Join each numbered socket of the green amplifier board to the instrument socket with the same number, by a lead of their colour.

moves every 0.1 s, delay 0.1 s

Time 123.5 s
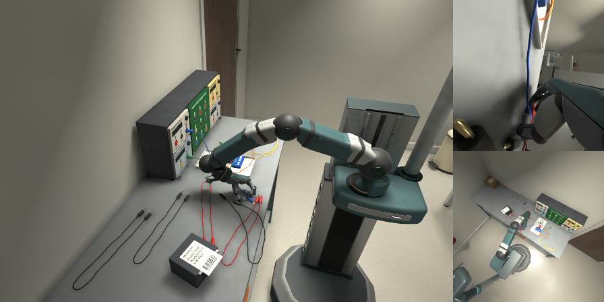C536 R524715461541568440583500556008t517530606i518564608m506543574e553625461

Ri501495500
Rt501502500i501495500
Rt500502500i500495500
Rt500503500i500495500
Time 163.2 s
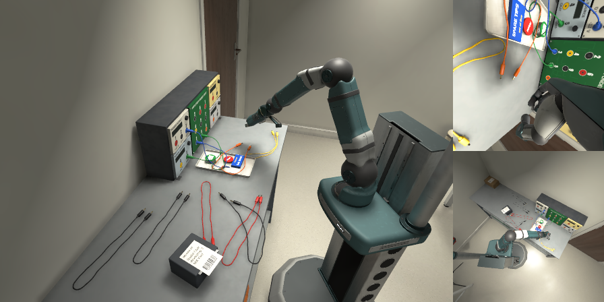C536 R538684567522562575406533500011t517528606i517566608m507543575e589582473

R486529478496509515500
R484531476496509517500
R484530477496508516500
R487524481496506513500
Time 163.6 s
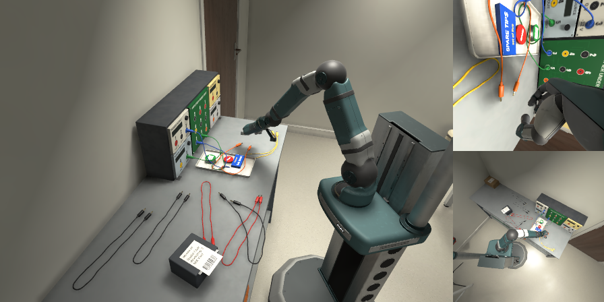C536 R532696558517569570402513511011t517528606i517566608m507543575e585585475

R492516488497504508500
R496508494498502504500
hold
R499500499
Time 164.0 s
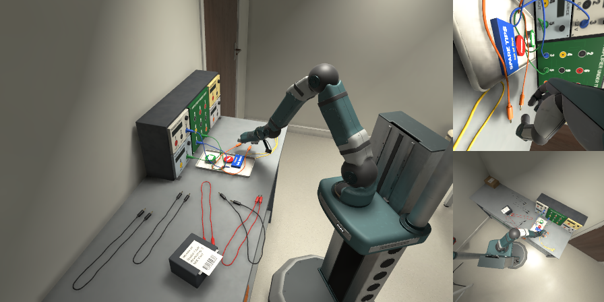C536 R528703553512574566402500518011t517528606i517566608m507543575e581588478

hold
hold
hold
R501506501499501501500
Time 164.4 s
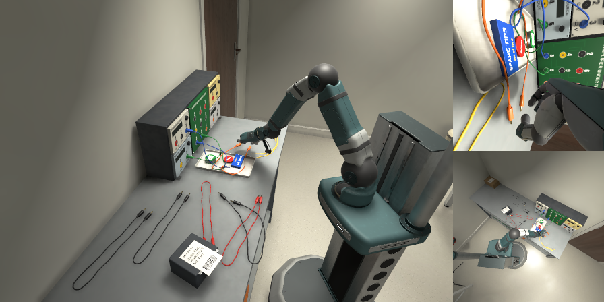C536 R528703552512575566402500518011t517528606i517566608m507543575e581588478

R501513503498502501500
R501516503
R501516502499501500500
R501514501499501500500
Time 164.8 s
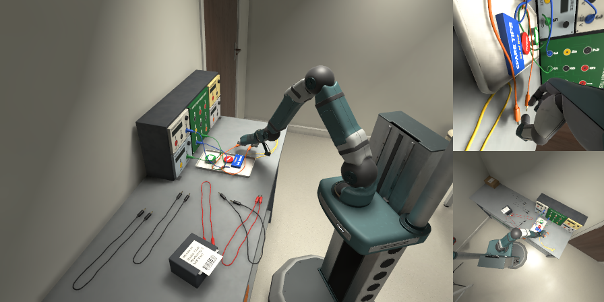C536 R529709553513576564402500520011t517528606i517566608m507543575e579591480

R500512500
R499511500
R499509500
R500506500
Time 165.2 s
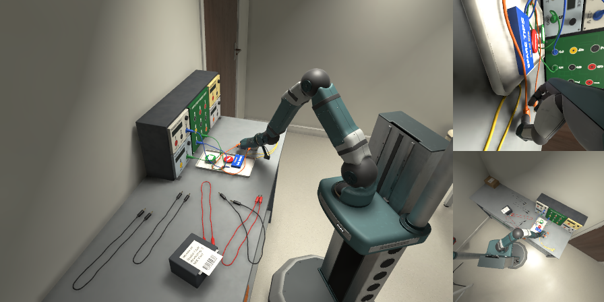C536 R529714554513576563402500520011t517528606i517566608m507543575e577594483

hold
hold
Rt501505500i501495500
hold
R501502500
